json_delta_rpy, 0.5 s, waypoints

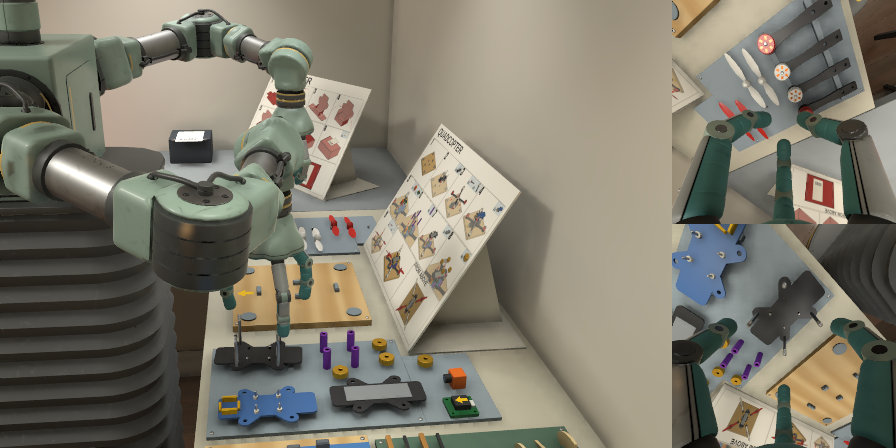R 388 -193 84, 0 0 -100, -18 98 0, 115, tips 0 -66 147, 57 33 147, -57 33 147. L 447 303 130, 0 0 -100, -100 1 0, 34, tips 0 25 146, 22 -13 146, -22 -13 146. Base. Camera 364 -1097 572, 12 92 -37, 99 -12 2

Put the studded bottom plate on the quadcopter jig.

{"right": {"position": {"x": 0.1, "y": 0.7, "z": -24.9}, "grip": 0.82, "thumb": {"thumb_x": 0.0, "thumb_y": -0.4, "thumb_z": 0.5}, "index": {"index_x": 0.4, "index_y": -0.1, "index_z": -0.4}, "middle": {"middle_x": -0.5, "middle_y": 0.7, "middle_z": -0.4}}, "left": {"position": {"x": 0.0, "y": 0.0, "z": -0.1}, "thumb": {"thumb_x": 0.0, "thumb_y": 0.1, "thumb_z": 0.0}, "index": {"index_x": 0.3, "index_y": -0.5, "index_z": 0.3}, "middle": {"middle_x": -0.3, "middle_y": 0.4, "middle_z": 0.3}}, "base": {"forward": 0.1, "left": 0.0, "turn_left": 0.0}}
